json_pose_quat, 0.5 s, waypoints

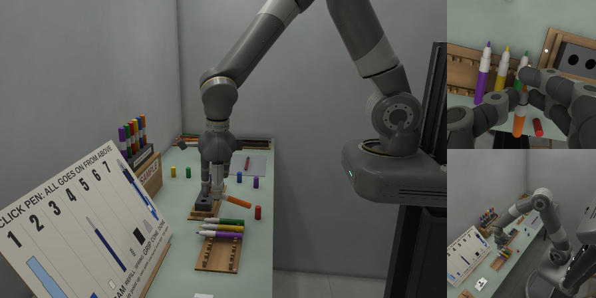R 516 118 118, 4 -5 -100, 21 -98 5, 7, tips 0 -14 175, 30 5 174, 0 17 179, -30 106 171. Base. Camera 365 950 522, 15 -94 -32, -99 -15 -1
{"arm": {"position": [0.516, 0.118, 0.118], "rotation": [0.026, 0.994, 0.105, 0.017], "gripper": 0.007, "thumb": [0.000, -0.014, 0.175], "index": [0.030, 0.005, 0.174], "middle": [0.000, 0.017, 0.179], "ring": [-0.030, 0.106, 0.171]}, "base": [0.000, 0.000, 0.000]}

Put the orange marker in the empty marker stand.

{"arm": {"position": [0.498, 0.048, 0.144], "rotation": [-0.049, 0.974, 0.186, 0.120], "gripper": 0.000, "thumb": [0.000, -0.010, 0.173], "index": [0.030, 0.008, 0.176], "middle": [0.000, 0.006, 0.175], "ring": [-0.030, 0.098, 0.175]}, "base": [0.000, 0.000, 0.001]}
